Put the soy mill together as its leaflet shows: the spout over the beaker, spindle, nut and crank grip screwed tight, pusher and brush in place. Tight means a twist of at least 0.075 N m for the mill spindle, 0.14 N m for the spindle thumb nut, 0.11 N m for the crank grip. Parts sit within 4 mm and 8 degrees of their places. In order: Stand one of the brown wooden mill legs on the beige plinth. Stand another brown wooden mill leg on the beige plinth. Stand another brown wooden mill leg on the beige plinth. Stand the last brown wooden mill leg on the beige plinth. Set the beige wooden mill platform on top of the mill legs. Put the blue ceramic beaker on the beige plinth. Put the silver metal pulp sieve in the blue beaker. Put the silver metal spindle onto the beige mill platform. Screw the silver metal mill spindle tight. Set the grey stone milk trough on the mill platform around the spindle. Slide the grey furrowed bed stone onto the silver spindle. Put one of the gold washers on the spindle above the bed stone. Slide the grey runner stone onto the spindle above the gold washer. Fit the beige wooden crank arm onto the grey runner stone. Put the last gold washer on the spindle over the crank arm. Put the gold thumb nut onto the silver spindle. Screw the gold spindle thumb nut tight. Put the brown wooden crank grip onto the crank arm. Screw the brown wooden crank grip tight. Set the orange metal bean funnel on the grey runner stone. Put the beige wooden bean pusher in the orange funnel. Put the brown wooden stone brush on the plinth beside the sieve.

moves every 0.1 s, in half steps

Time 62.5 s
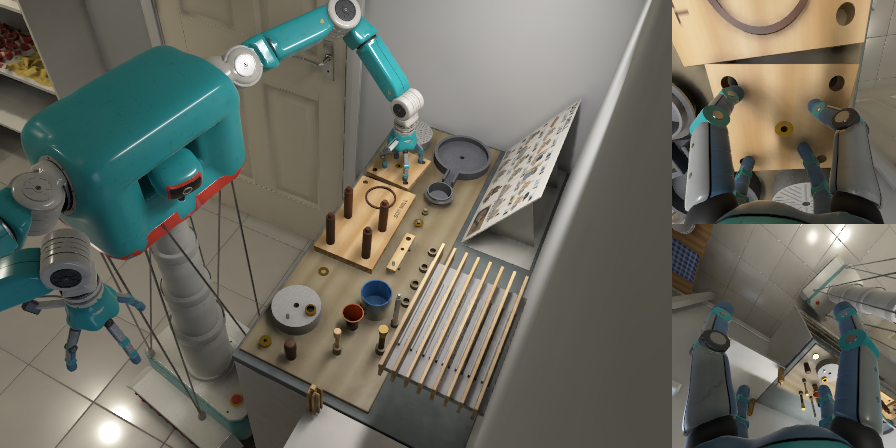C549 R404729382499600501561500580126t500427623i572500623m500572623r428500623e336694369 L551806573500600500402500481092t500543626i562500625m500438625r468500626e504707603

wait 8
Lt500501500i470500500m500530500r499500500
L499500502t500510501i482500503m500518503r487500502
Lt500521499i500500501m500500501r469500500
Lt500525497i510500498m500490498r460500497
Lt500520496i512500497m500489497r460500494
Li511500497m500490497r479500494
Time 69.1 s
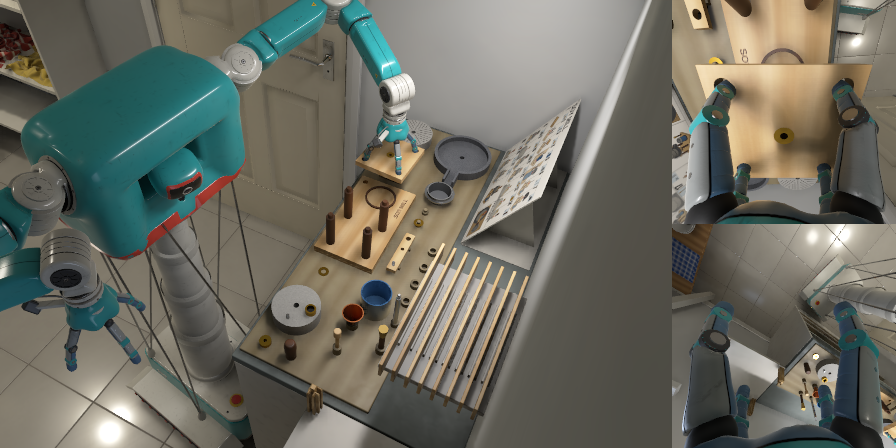C549 R404729382499600501561500580126t500427623i572500623m500572623r428500623e336694369 L539778550501600500403501475125t500569624i569500624m500431624r431500624e501696604

L463470427e522502474
L461472425500496500500e528506466
L461474425500496500500
L461478425499496502500
L461480425
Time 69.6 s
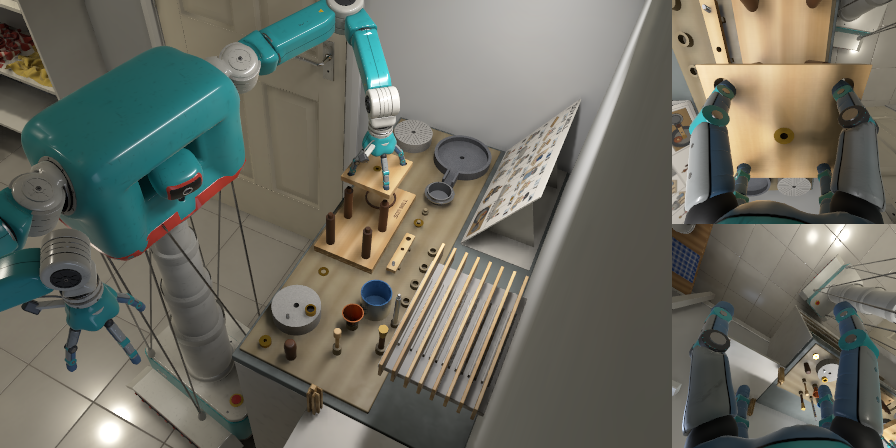C549 R404728382499600501561500580126t500427623i572500623m500572623r428500623e336694369 L529772529500600500404500472125t500569624i569500624m500431624r431500624e508699596

L460484423500498500500
L459492424500498500500
L465504431500498500500
L471516442
L479528464
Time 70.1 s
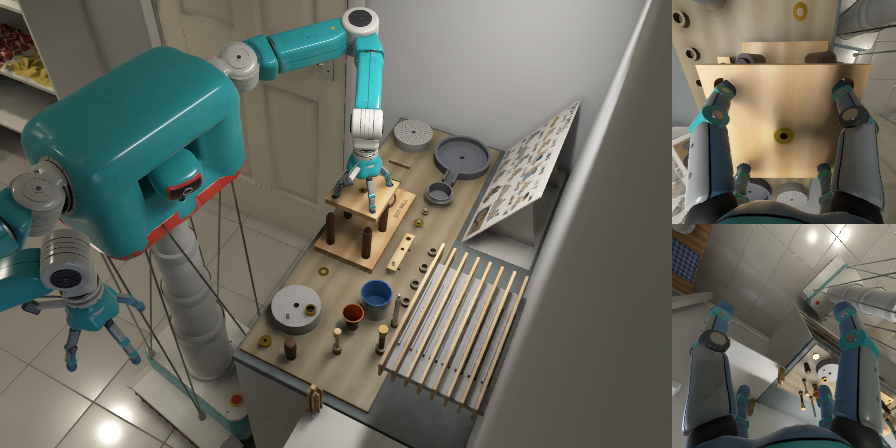C549 R404729382499600501561500580126t500427623i572500623m500572623r428500623e336694369 L519772510500600501405500470125t500569624i569500624m500431624r431500624e517705580

L488530482
L494518494
L497504501
hold
hold
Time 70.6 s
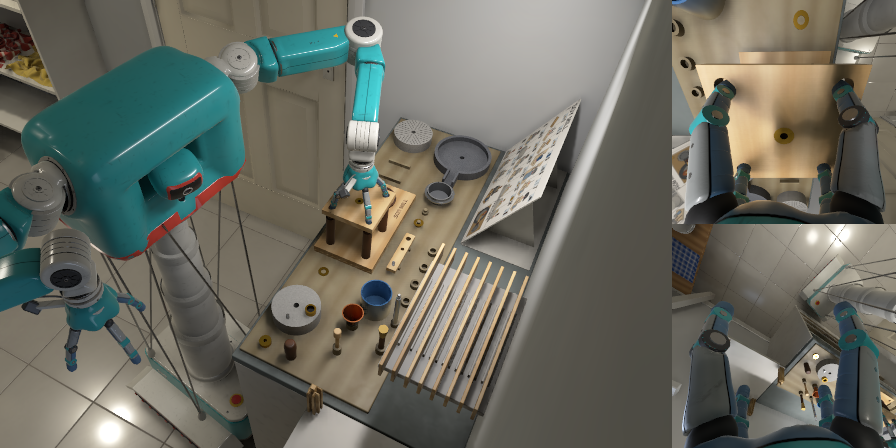C549 R404729382499600501561500580126t500427623i572500623m500572623r428500623e336694369 L518777507500600500405500470125t500569624i569500624m500431624r431500624e519709578

hold
L499496502500498500500
L499498502
L496500502
L496504502498498499500
L496504502
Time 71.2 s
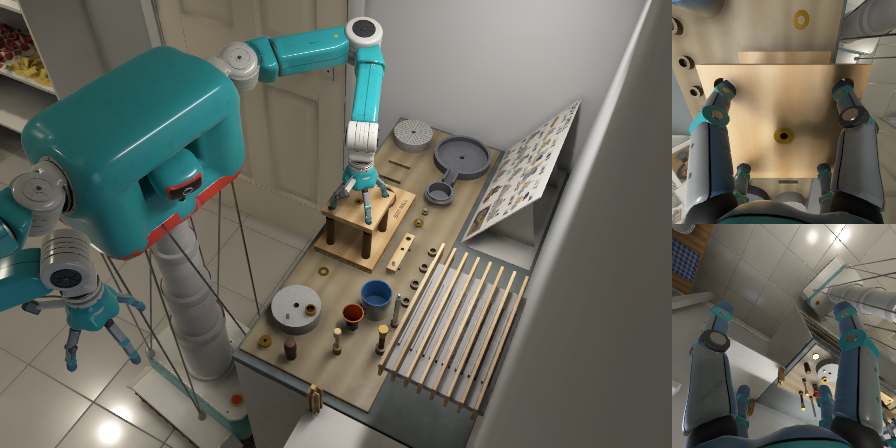C549 R404729382499600501561500580126t500427623i572500623m500572623r428500623e336694369 L518778507501600500405501469125t500569624i569500624m500431624r431500624e518709578

L496504502500498500500
L498506503
L499506502t500479504m500535504r534500504
L499506502
L497504501
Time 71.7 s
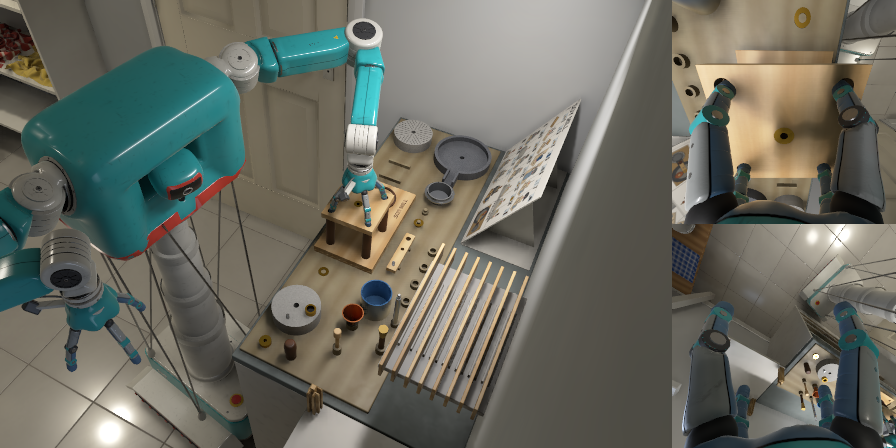C549 R404729382499600501561500580126t500427623i572500623m500572623r428500623e336694369 L518781508500600500405500468125t500569624i569500624m500431624r431500624e518710578

hold
hold
hold
L500500500t500490503i483500504m500517504r517500504
Lt500501500i500500501m500500501r500500501
L499498502t500501500i501500500m500499500r499500500
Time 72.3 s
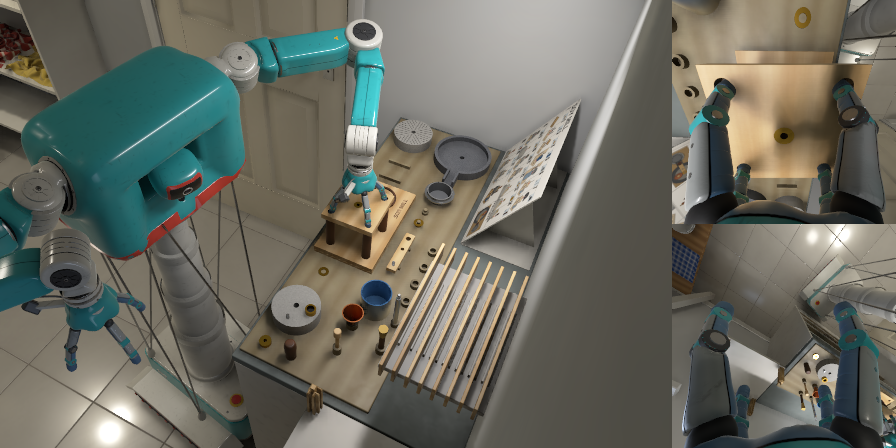C549 R404729382499600501561500580126t500427623i572500623m500572623r428500623e336694369 L517781508500600500405500468126t500570624i570500624m500430624r430500624e519711578

hold
L499496502
hold
hold
hold
L498482499
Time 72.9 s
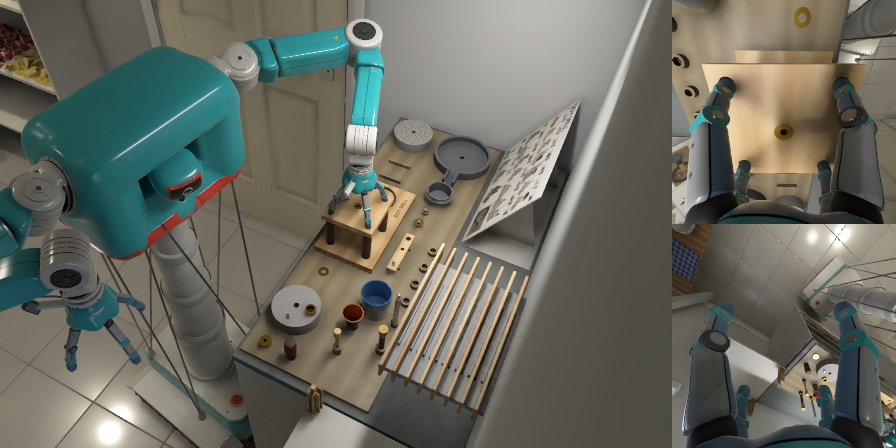C549 R404729382499600501561500580126t500427623i572500623m500572623r428500623e336694369 L517781508500600500405500468126t500571624i571500624m500429624r429500624e518710578

L499464494500502500500t500497500i497500500m500503500r499500500
L505460479500504500500t500490499i490500499m500511499
L508464460500504500500t500490499i490500499
L511474437500506500500t500491499i491500499m500510499e516498443
L515482421500510500500t500493500i490500500m500509500e518506423
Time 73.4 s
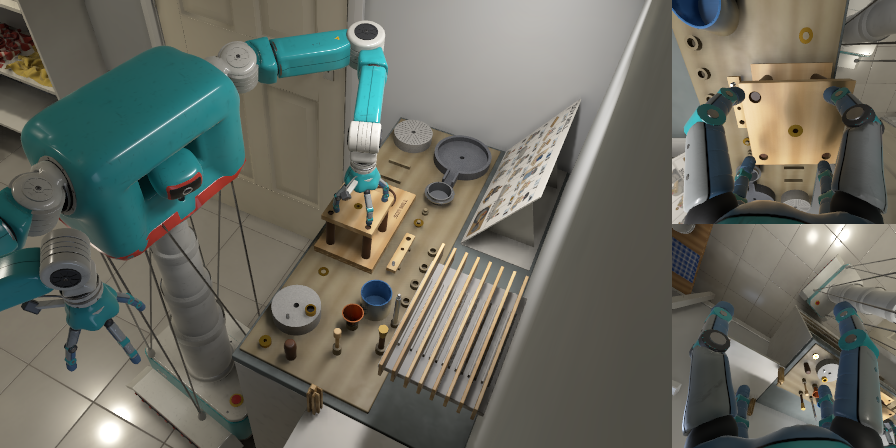C549 R404728382499600501561500580126t500427623i572500623m500572623r428500623e336694369 L519773499500600500404500471106t500560623i560500623m500441623r428500624e521708570

L517490410500514500500t500494500i495500500m500505500e515510409
L518498406500514500500t500495500i495500500m500505500
L518504406501514498500t500496500i492500500m500509500r509500502
L516508407498516499500t500486500i470500496m500530496r534500504
L516516415498514499500t500502500i499500500m500499500r505500499
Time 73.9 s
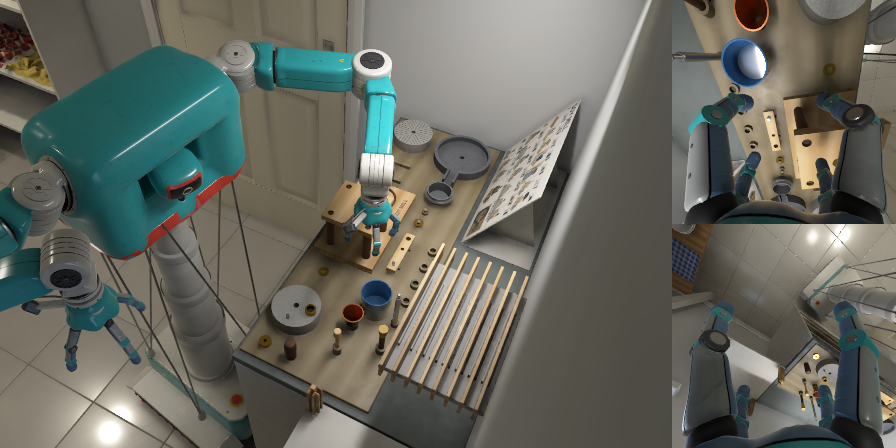C549 R404729382499600501561500579126t500427623i572500623m500572623r428500623e336694369 L524773473500600500401500485082t500551624i546500623m500455623r438500626e523712545

L515524424498512499500t500503500i507500500m500493500r504500497
L511534433500510500500t500505500i515500501m500485501r497500496
L509540443499508497500r505500498
L507550457499508497500t500490500i485500499m500514499r512500501
L505558472498506499500t500500499i501500500m500499500r503500500
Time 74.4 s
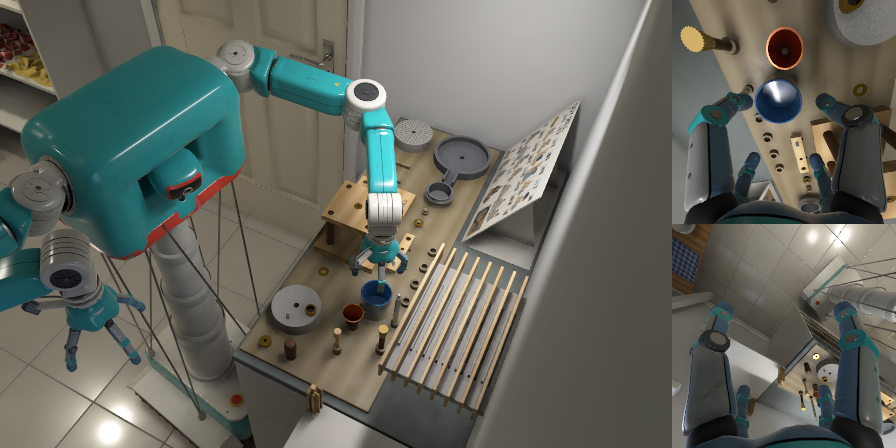C549 R404729382499600501561500580126t500427623i572500623m500572623r428500623e336694369 L528784455500600501400500494086t500551624i549500624m500451623r448500624e518719526

L503554485
L501540496
L500520500500500500500t500502500
hold
hold
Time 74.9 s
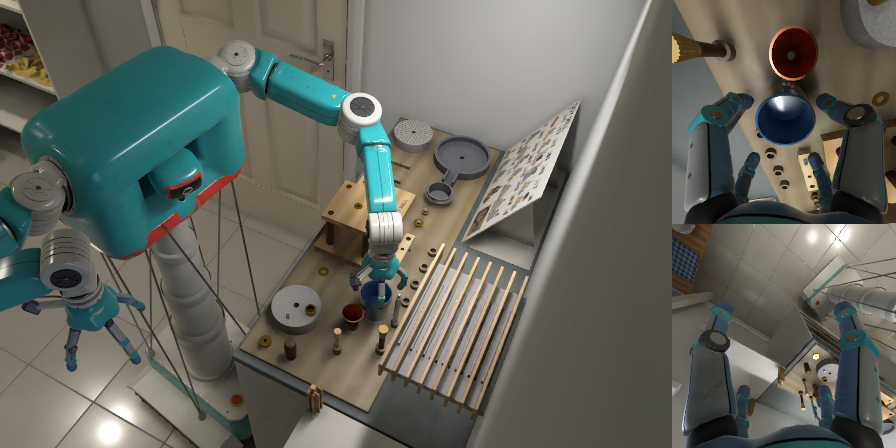C549 R404729382499600501561500580126t500427623i572500623m500572623r428500623e336694369 L528794453500600500400500495090t500552623i552500624m500449623r448500624e516724522

hold
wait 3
L499496502
hold
hold
L497512501
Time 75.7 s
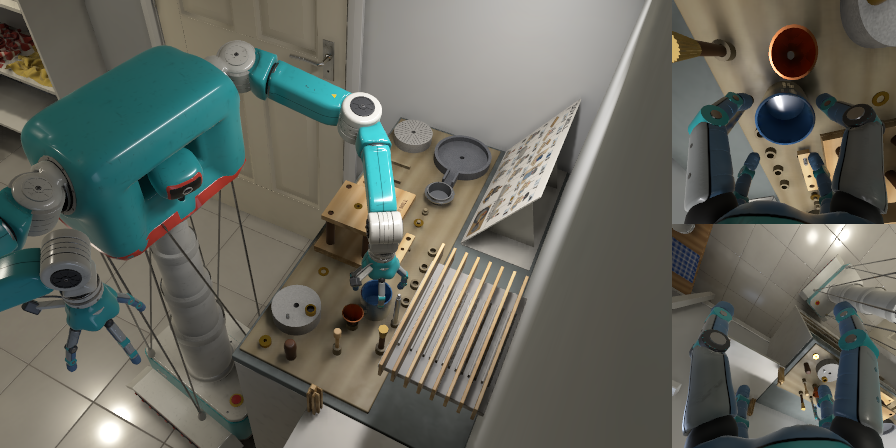C549 R404729382499600501561500580126t500427623i572500623m500572623r428500623e336694369 L528793453500600500400500495091t500552623i552500624m500448623r448500624e516724523

L494530501t500494500i497500500m500504500r503500500
L494534501i496500500m500505500
L497528501r504500500
L497516501i496500500m500505500r504500500
Li496500500m500505500r504500500
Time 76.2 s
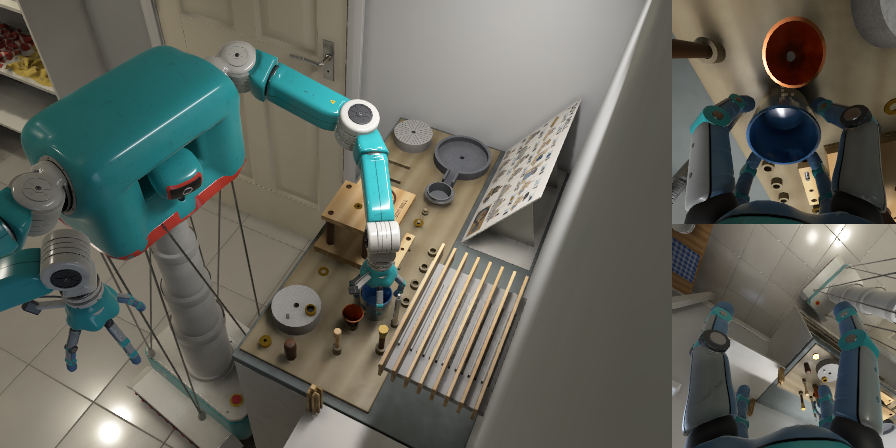C549 R404729382499600501561500580126t500427623i572500623m500572623r428500623e336694369 L528801453500600500400500495080t500547623i548500623m500453623r452500624e514728521

L499496502498500499500t500498500i496500500m500505500r504500500
Lt500496500i495500500m500505500r504500500
Lt500495500i495500500m500505500r505500500
Lt500495500i495500500m500500499r505500500
Lt500499500i500500499m500499500r505500500
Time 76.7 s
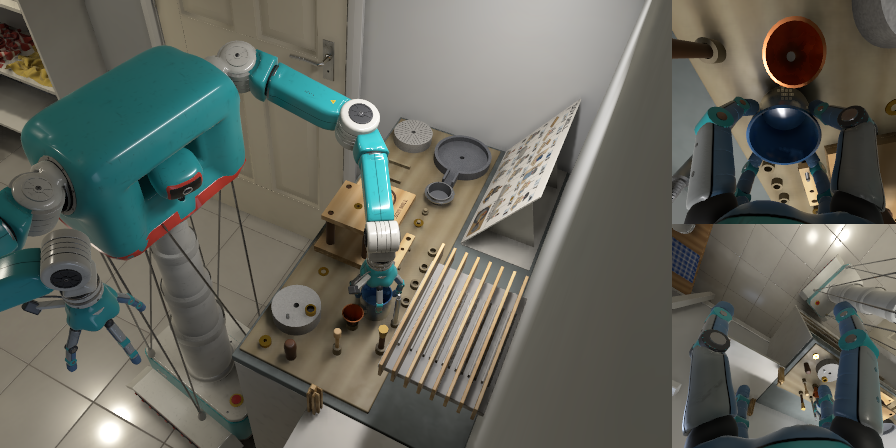C549 R404729382499600501561500580126t500427623i572500623m500572623r428500623e336694369 L528801453500600500400500495073t500543623i543500623m500456623r457500624e515728522

Lt500499500i498500500m500502500r502500500
Lt500494499i490500498m500512498r509500498
Lt500488497i481500496m500519496r517500496
Lt500484497i477500495m500522495r522500495
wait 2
L499476502
L499450502
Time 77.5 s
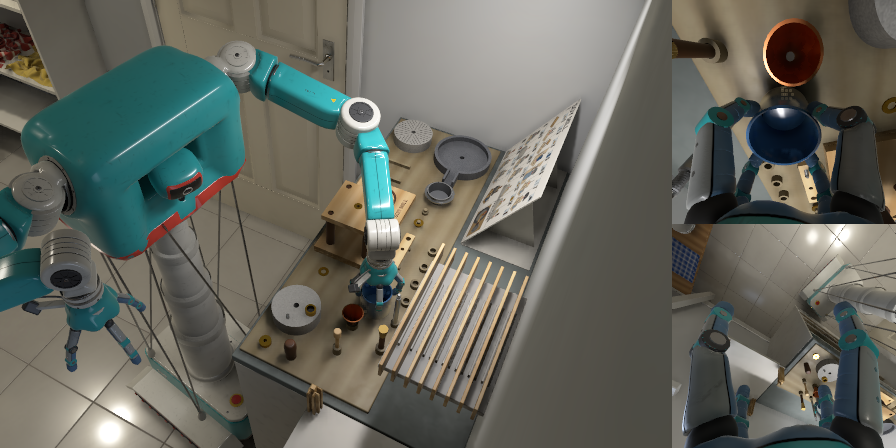C549 R404729382499600501561500580126t500427623i572500623m500572623r428500623e336694369 L528798453500600500400500495069t500541623i542500623m500459623r459500623e515728522

L499420504
L499402509
L500394522
L500396536
L503406553
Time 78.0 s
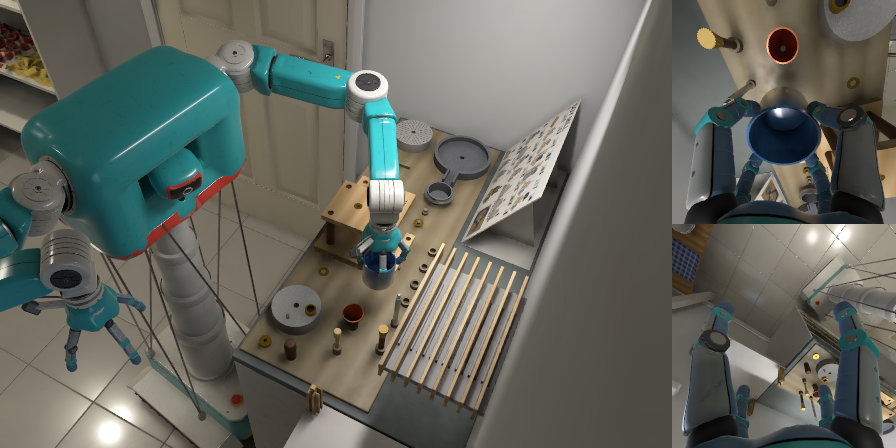C549 R404729382499600501561500580126t500427623i572500623m500572623r428500623e336694369 L528772459500600499400500495069t500541623i541500623m500459623r459500623e520714530

L504420565
L505434583
L506448595
L507466604
L507478608
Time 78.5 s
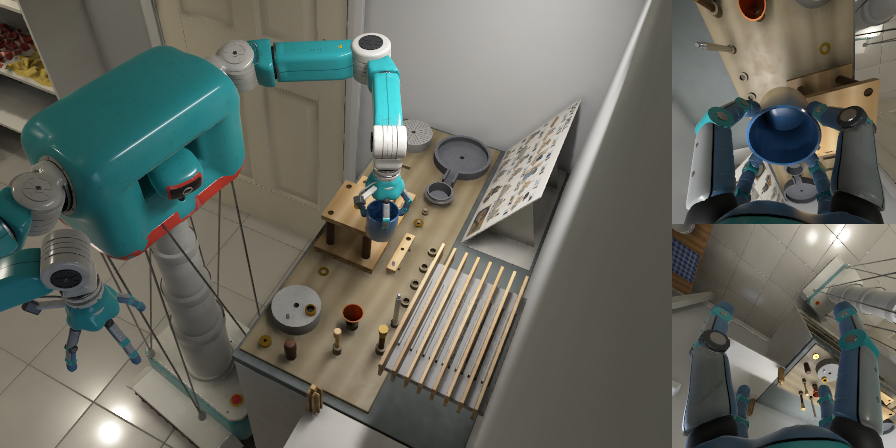C549 R404729382499600501561500580126t500427623i572500623m500572623r428500623e336694369 L530758484501600499400501495069t500541623i541500623m500459623r459500623e523705553

L507484611
L507488611
L507492611
L506496610
L507504608
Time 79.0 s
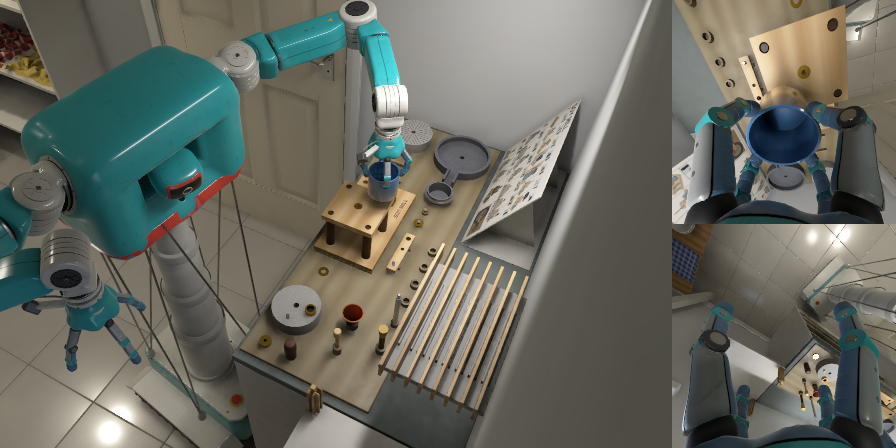C549 R404729382499600501561500580126t500427623i572500623m500572623r428500623e336694369 L532757515501600499400501495069t500541623i541500623m500459623r459500623e516699582

L508516607502498501500
L507530597
L505546583
L505568568
L504584555
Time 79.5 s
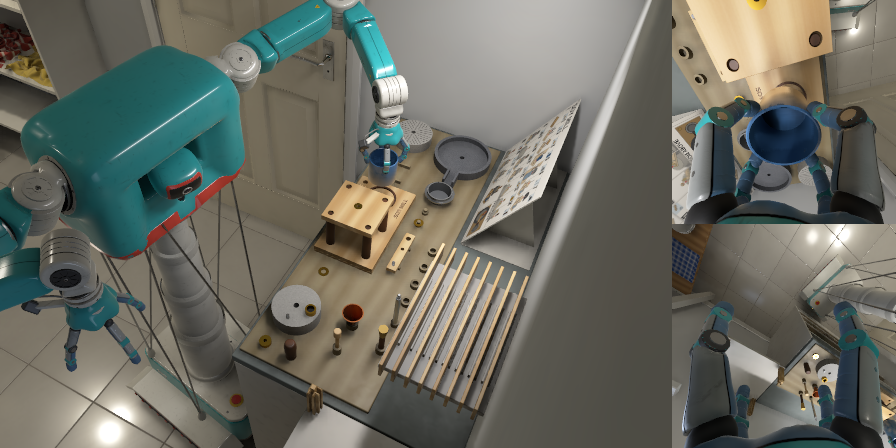C549 R404728382499600501561500580126t500427623i572500623m500572623r428500623e336694369 L534771538500600500400500495069t500541623i541500623m500459623r459500623e505696600

L502592540i479501495m501521495r521501495
L502592523i479501495m501521495r521501495
L499576509i479501495m501521495r521501495e513528492
L498554503i479501495m501521495r521501495e511520491
L499526502500500500500i479501495m501521495r521501495
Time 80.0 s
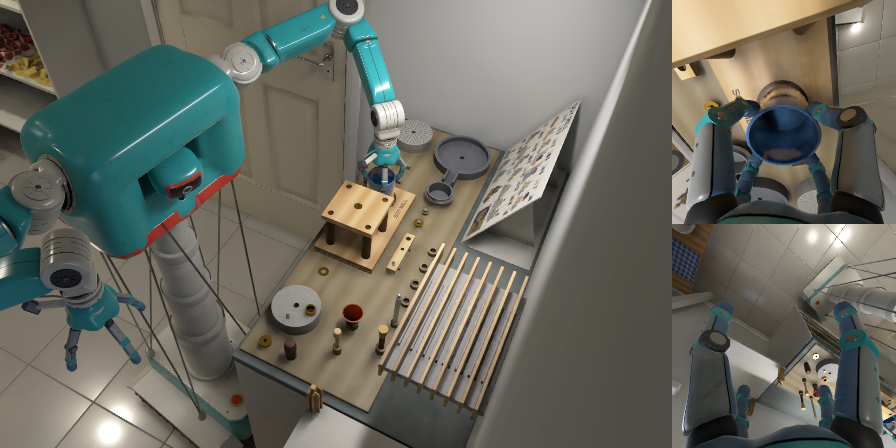C549 R404729382499600501561500580126t500427623i572500623m500572623r428500623e336693369 L535792542500600500400500495069t500541623i541500623m500459623r459500623e507703599

Li479501495m501521495r521501495
Li479502495m501521495r521502495
Li479502495m501521495r521502495
Li479502495m501521495r521502495
L500498500i479502495m501521495r521502495
L503502499i479502495m501521495r521502495
L503502499i479502495m501521495r521502495
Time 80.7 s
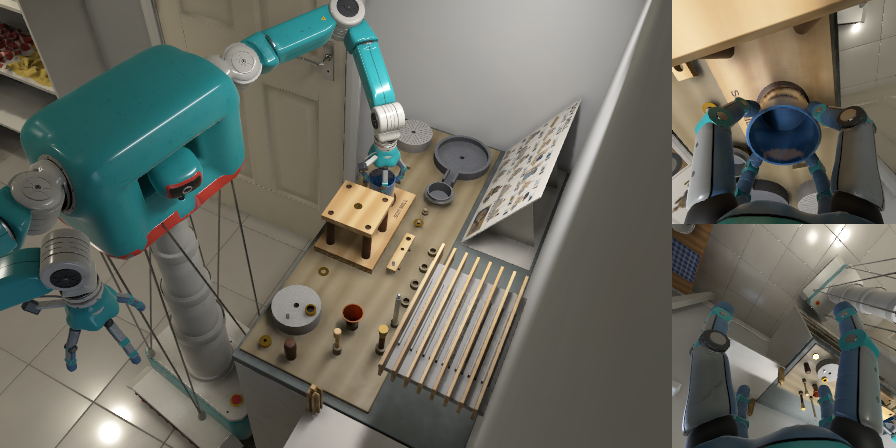C549 R404729382499600501561500580126t500427623i572500623m500572623r428500623e336693369 L535793542500600500400500495069t500541623i541500623m500459623r459500623e507704599

L503502499i479502495m501521495r521502495
L500504500i479502495m501521495r521502495
L497508501i479502495m501521495r521502495
L497508501498500499500i479502495m501521495r521502495
L499506502i479502495m501521495r521502495
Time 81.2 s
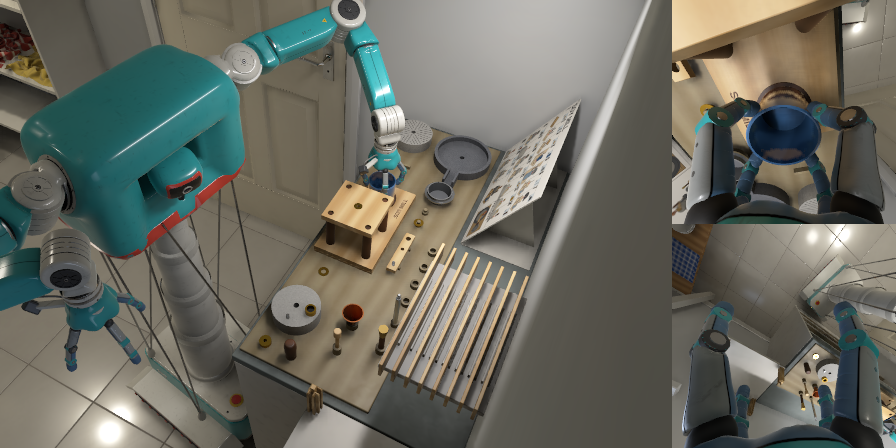C549 R404729382499600501561500580126t500427623i572500623m500572623r428500623e336693369 L535795542500600500400500495069t500541623i542500623m500459623r459500623e508706598

L499502502i479502495m501521495r521502495
Li479502496m501521496r521502495
Li479502495m501521495r521502495
Li479502495m501521495r521502495
Lt500489498i484502497m501516497r516502497
Lt500496500i494501500m500506500r505501500
Lt500501500i501500500m500499500r499500500
Lt500502500i502500500m500498500r498500500
Lt500503500i503500500m500497500r497500500
Lt500504500i504500500m500496500r496500500
Lt500509500i509500500m500491500r491500500
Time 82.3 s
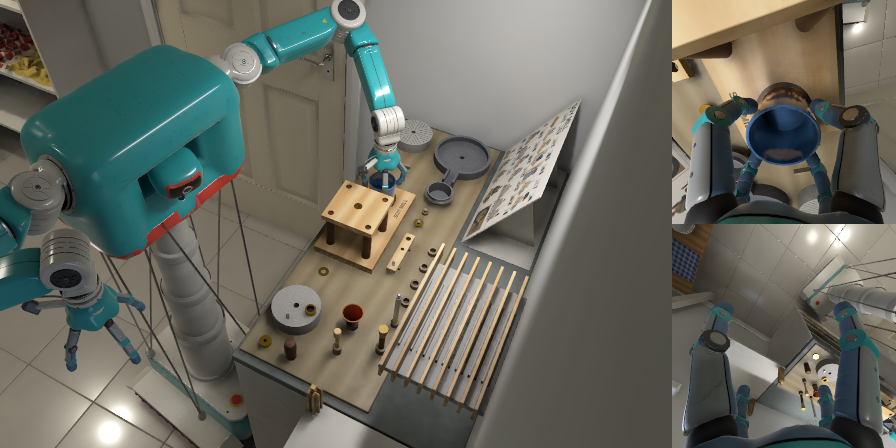C549 R404729382499600501561500580126t500427623i572500623m500572623r428500623e336693369 L535796542500600500400500495078t500546623i546500623m500454623r455500623e508706599

Li507500500m500493500
Lt500505500
Lm500498500
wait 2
L500494500
L500480500
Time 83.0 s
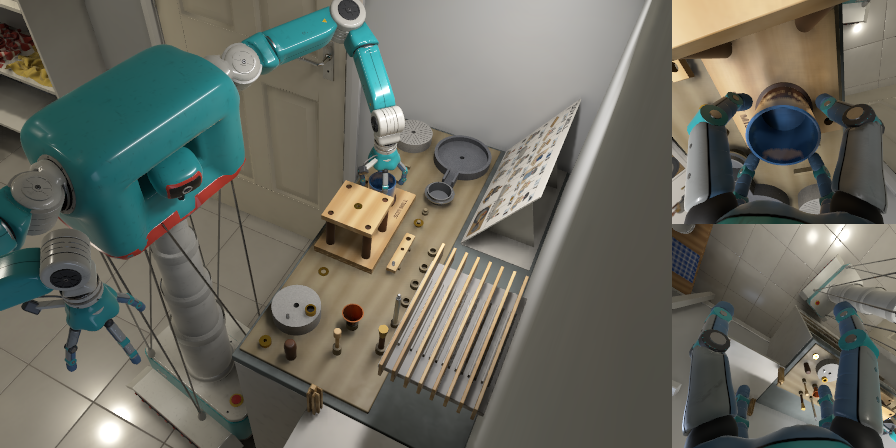C549 R404729382499600501561500580126t500427623i572500623m500572623r428500623e336693369 L535795542500600500400500495090t500552623i552500623m500448623r448500623e507706599

L500464500
L506454502
L517454504500496500500t500504500i504500500m500496500r496500500
L537466506500494500500
L555480508500492500500
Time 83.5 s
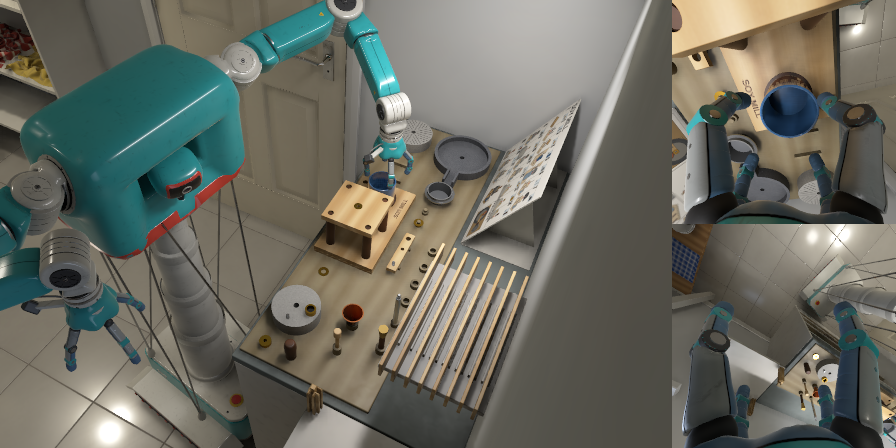C549 R404728382499600501561500580126t500427623i572500623m500572623r428500623e336693369 L540785543501600500400501492096t500555623i554500623m500446623r446500623e506702600

L573494510500488500500
L585506514502486501500
L592514514502484501500
L592520514500484500500
L585528514501484498500
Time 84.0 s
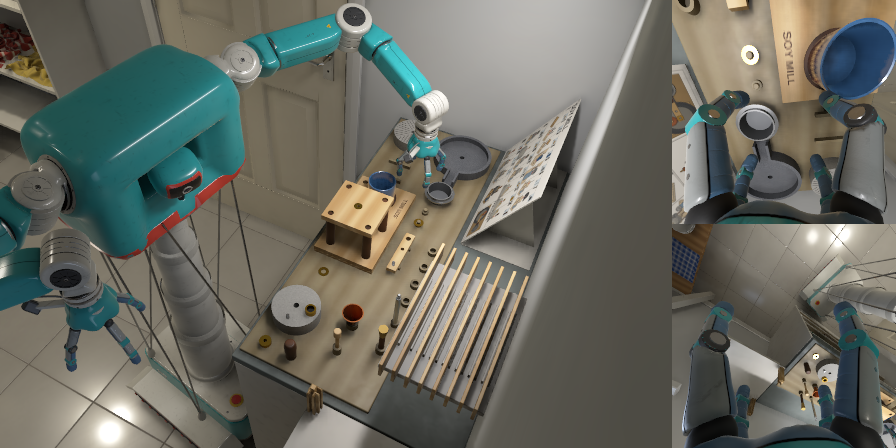C549 R404729382499600501561500580126t500427623i572500623m500572623r428500623e336693369 L563788546499600500402499479098t500556623i555500623m500445623r444500623e513709591

L574534511501486498500
L559540509501490498500
L543546507499492497500
L524544507
L512538503501498498500
